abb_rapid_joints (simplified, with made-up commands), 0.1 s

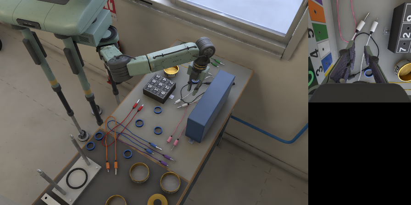R joints 57 117 -85 88 112 -104 137, 726 -120 982, -8 -15 -99, -96 27 4, 21. Torso joints 590. Base. Camera 808 -895 1963, -20 54 -82, 95 31 -3
MoveAbsJ [57.3,116.7,-85.0,87.5,111.8,-104.0,137.3], v10, fine, tool0;
g_MoveTo 21.4;
Set_torso [590.4];
Set_base [0.0,0.0,0.0];

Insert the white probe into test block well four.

MoveAbsJ [57.9,117.8,-86.4,87.4,112.1,-103.8,148.6], v80, fine, tool0;
Set_base [-0.2,0.0,0.0];
